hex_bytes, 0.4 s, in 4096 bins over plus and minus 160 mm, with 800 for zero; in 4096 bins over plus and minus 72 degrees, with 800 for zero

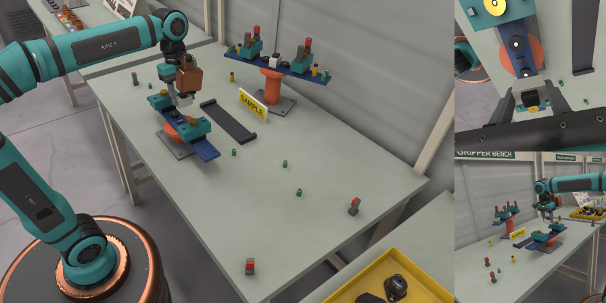R -139 604 909, 10 98 -15, 84 0 55, 49. Base. Camera 787, 0 67 74, 100 0 0

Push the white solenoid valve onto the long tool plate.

8A47D8A46800800800A4D800800800
